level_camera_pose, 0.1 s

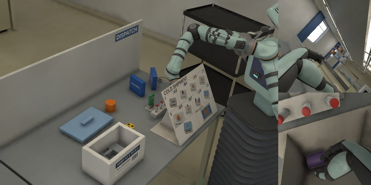R 291 1080 1572, 0 25 -97, 48 85 22, 23, tips 13 21 104, 18 57 105, 3 57 105. L 357 529 1299, -58 -8 81, 80 9 59, 81, tips 13 10 103, 18 -89 104, 3 -89 105. Base. Camera 2036, 4 54 84, 100 -7 0
R573770643500525403548585522023t500500500i500500500m500500500 L589632575442492581580509559081t500500500i500500500m500500500 B500500500

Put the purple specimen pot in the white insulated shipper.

R578775641497519402550585515022
